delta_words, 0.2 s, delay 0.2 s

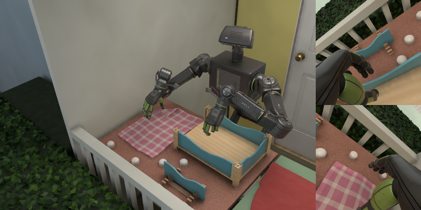R -78 1062 1431, 0 100 0, -72 0 -70, 96, tips 15 -12 123, 21 106 124, 4 106 125, -13 107 122, -28 104 102. L 205 1051 1239, -2 100 9, 68 -5 73, 32, tips 15 -23 124, 24 -71 125, 6 -70 125, -10 -40 66, -21 -39 59. Base. Camera 1281, -4 58 82, 100 6 0

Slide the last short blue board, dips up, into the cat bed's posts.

R right 0 tipaway 0 L right 0 tipaway 0 open 1t500501500i500499500m500500500r500500500l500500500 B544494500
